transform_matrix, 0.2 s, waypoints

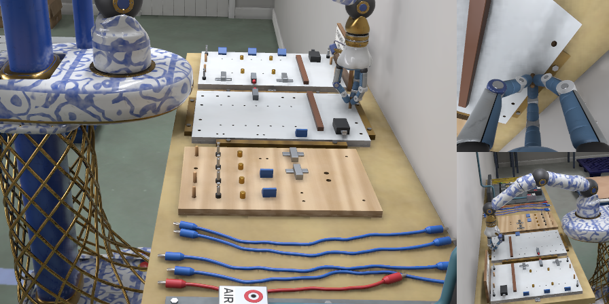R 654 96 47, 2 -4 -100, 100 -1 2, 2, tips 0 -9 146, 7 4 146, -8 5 146. Base. Camera 302 -1434 681, 1 88 -47, 100 0 2
matrix: 0.006 1.000 0.018 0.654 0.999 -0.005 -0.041 0.096 -0.041 0.018 -0.999 0.047; gripper: 0.002; thumb: 0.000 -0.009 0.146; index: 0.007 0.004 0.146; middle: -0.008 0.005 0.146
base: 0.000 0.000 0.000

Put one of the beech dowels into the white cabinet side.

matrix: 0.006 1.000 0.009 0.653 0.999 -0.005 -0.034 0.095 -0.034 0.009 -0.999 0.044; gripper: 0.000; thumb: 0.000 0.000 0.141; index: -0.004 -0.003 0.139; middle: 0.004 -0.002 0.139
